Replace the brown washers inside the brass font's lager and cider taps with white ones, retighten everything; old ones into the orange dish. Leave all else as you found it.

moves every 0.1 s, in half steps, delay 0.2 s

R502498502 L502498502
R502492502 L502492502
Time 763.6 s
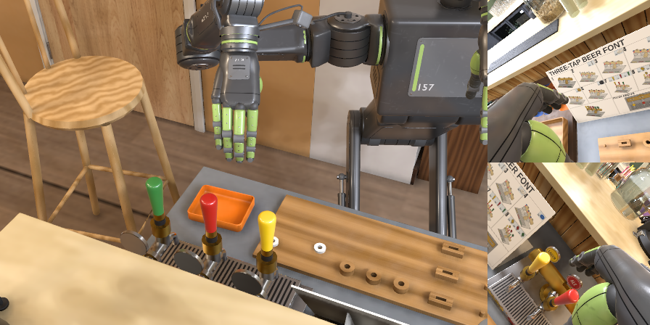C540 R502653455500600500495500400096t515488623i521606624m504606625r487607622l472604602e477653531 L592636443500600500506500600096t515512623i521394624m504394625r487393622l472396602e669606475

R502480502e500482502 L504480502e498482500
R504462502e500464504 L504464502e498464500
R504450502e500456500 L502452502e498456502
R504446502e500458494 L502448502e494456502
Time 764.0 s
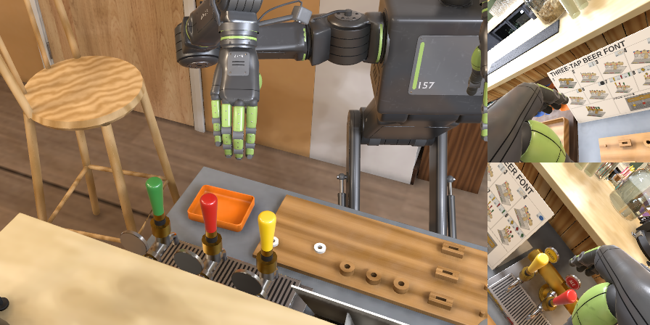C540 R502650455500600500495500400096t515488623i521606624m504606625r487607622l472604602e477652531 L592633443500600500506500600096t515512623i521394624m504394625r487393622l472396602e669604475

R502450502e500458496 L502450504e496456502
R502458502e500460502 L502456504e498458500
R502458502e500460504 L502458502e498458500
R502458502e500458504 L504460502e498460500
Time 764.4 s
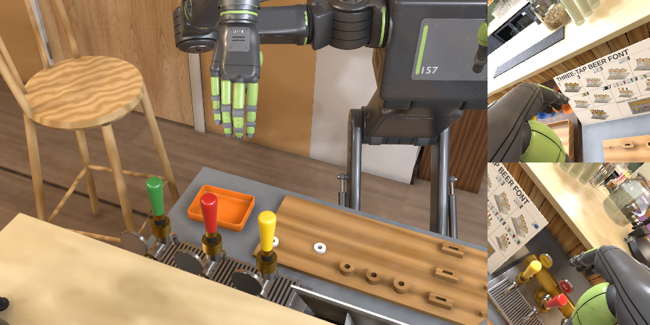C540 R502639455500600500495500400096t515488623i521606624m504606625r487607622l472604602e477642530 L592622443500600500506500600096t515512623i521394624m504394625r487393622l472396602e669594476

R502466502e500462510 L504468502e500464498
Re497478512 Le500478496
hold
hold
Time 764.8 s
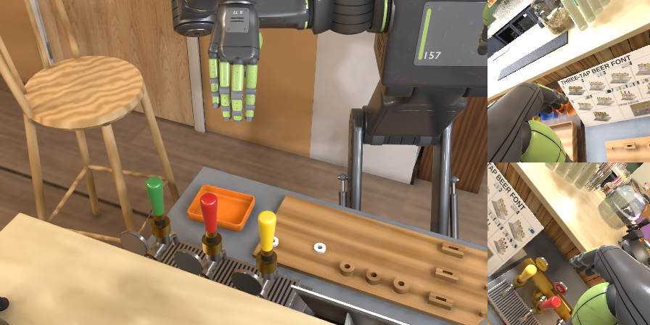C540 R502632455500600500495500400096t515488623i521606624m504606625r487607622l472604602e477633531 L592615443500600500506500600096t515512623i521394624m504394625r487393622l472396602e669586476

hold
hold
hold
R504496502 B499496497
B497488491
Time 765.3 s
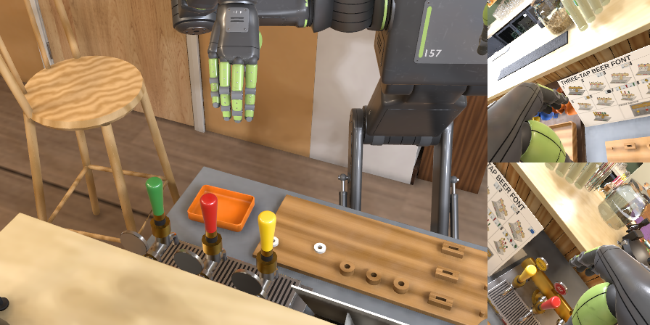C540 R502632455500600500495500400096t515488623i521606624m504606625r487607622l472604602e477632532 L592615443500600500506500600096t515512623i521394624m504394625r487393622l472396602e669585475

B494479484
L492496508 B491471477
B488463471
B486457466
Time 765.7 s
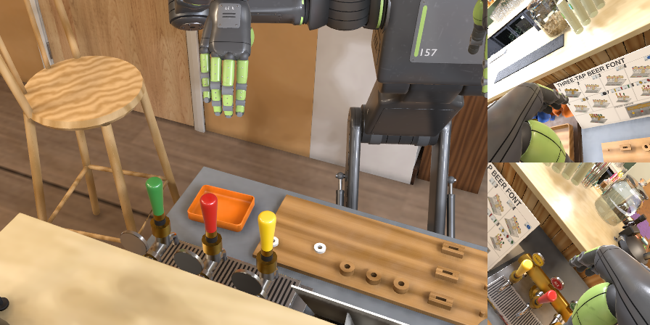C540 R496632459499600500492500400096t515488623i521606624m504606625r487607622l472604602e472632537 L587615445500600500509500600096t515512623i521394624m504394625r487393622l472396602e662585475

B485453463
B484450460
B483448459
B483448458
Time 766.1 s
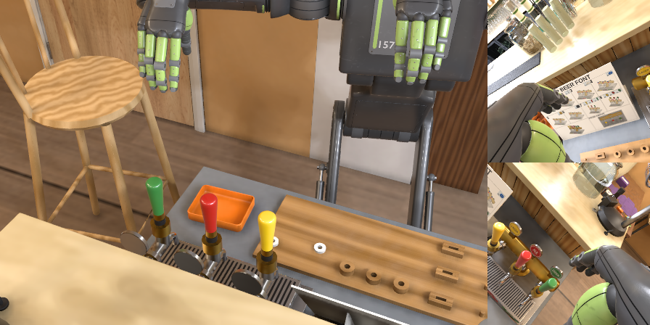C540 R469632479500600500482500402096t515488623i521606624m504606625r487607622l472604602e454632558 L557615456500600500519500598096t515512623i521394624m504394625r487393622l472396602e637584478

B483448459
B484451461
B486455465
B488461469
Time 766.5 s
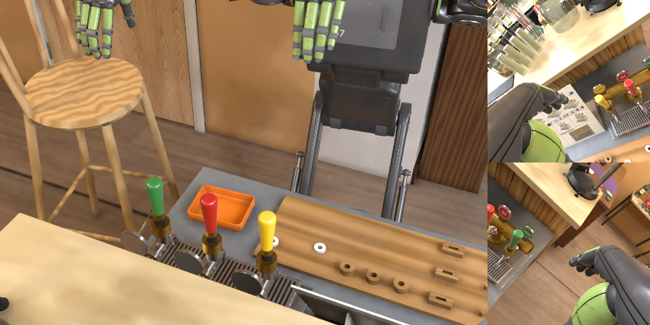C540 R439632507500600500470500405096t515488623i521606624m504606625r487607622l472604602e434632587 L523615473500600500531500595096t515512623i521394624m504394625r487393622l472396602e606585485

B490468475
B493476481
B495484487
hold
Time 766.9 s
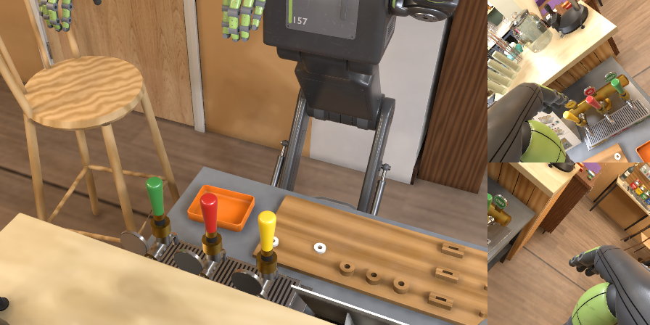C540 R418632531500600500461500408096t515488623i521606624m504606625r487607622l472604602e421632611 L499615489501600500540500592096t515512623i521394624m504394625r487393622l472396602e583585492

hold
hold
hold
hold
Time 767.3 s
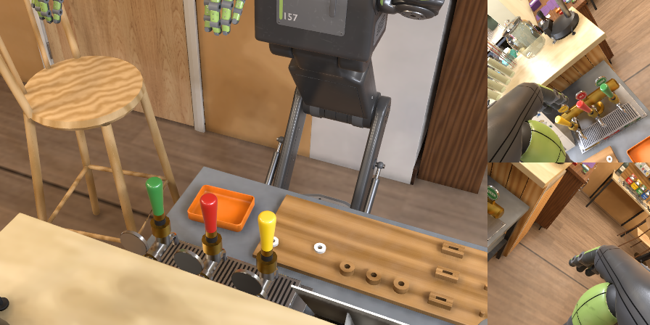C540 R414632537500600500458500409096t515488623i521606624m504606625r487607622l472604602e418632616 L494615493500600500542500591096t515512623i521394624m504394625r487393622l472396602e578585494

hold
hold
hold
hold
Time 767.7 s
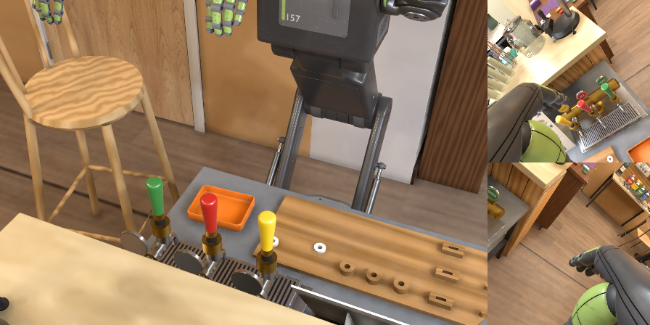C540 R414632537500600500459500409096t515488623i521606624m504606625r487607622l472604602e419632617 L494615493500600500542500591096t515512623i521394624m504394625r487393622l472396602e577585495

hold
hold
hold
Li501500500m501500500r500516501l500505502
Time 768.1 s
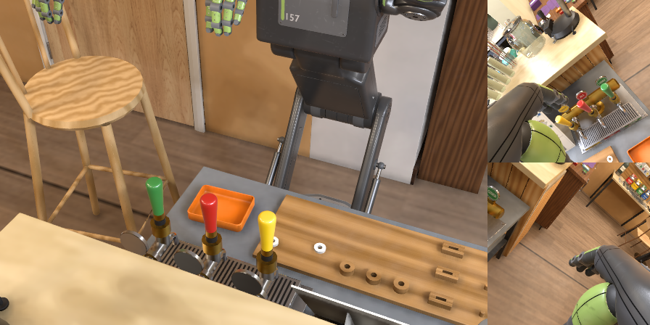C540 R414632537500600500458500409096t515488623i521606624m504606625r487607622l472604602e419632617 L494615493500600500542500591096t515512623i521394624m504394625r487393622l472396602e577585494

Li502500500r500544493l502529507
Li502500500m502500500r502561465l506557491
Lr503546448l507557463
Lr502518458l504531455
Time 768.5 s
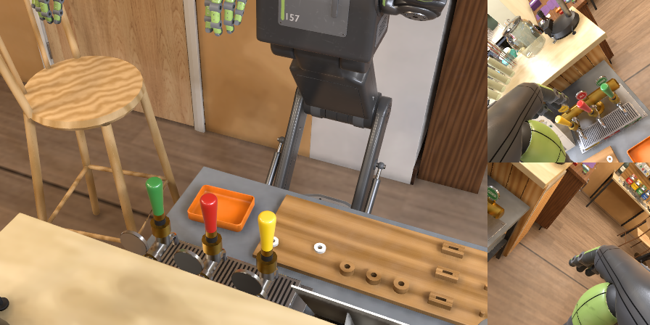C540 R414632537500600500459500409096t515488623i521606624m504606625r487607622l472604602e419632617 L494615493500600500542500591096t515512623i522395624m505394625r487414622l472406607e577585494

Lr501503482l501507469
Ll500500490
Lr500500498l501500498
Lr500500496l500499497
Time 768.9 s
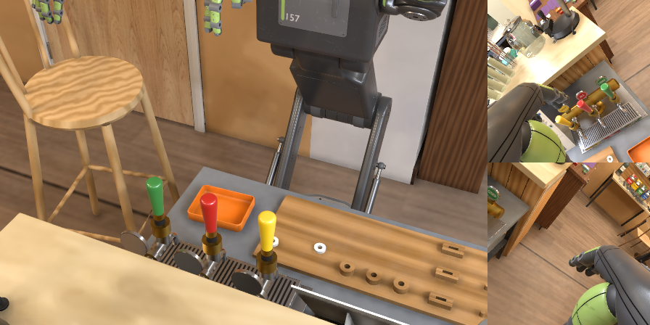C540 R414632537500600500459500409096t515488623i521606624m504606625r487607622l472604602e419632617 L494615493500600500542500591096t515512623i523394624m506394625r490459570l478461564e577585494

Ri501500500m501500500r500484501l500495502 Lr500500498l501500498
Ri502500500r500456492l502471507 Lr500500498l500500498
Ri502500500m502500500r502439465l506443491
Rr503454448l507443463
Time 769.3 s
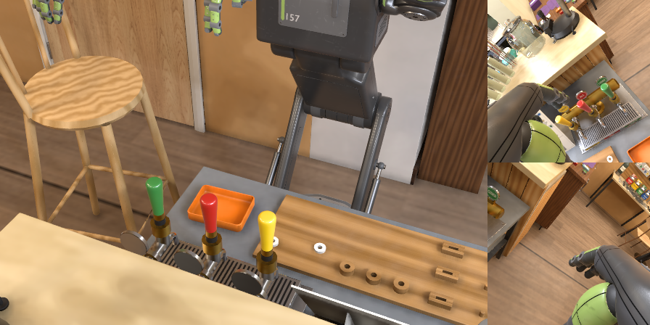C540 R414632537500600500459500409096t515488623i522605624m504606625r487596623l472600604e419632617 L494615493500600500542500591096t515512623i523394624m506394625r490460567l479461560e577585495

Rl504469455
Rl501493468
Rl500500490
Rt500503501i500496501m500496500r500501496l501500496 Lt500497501i500504501m500504500
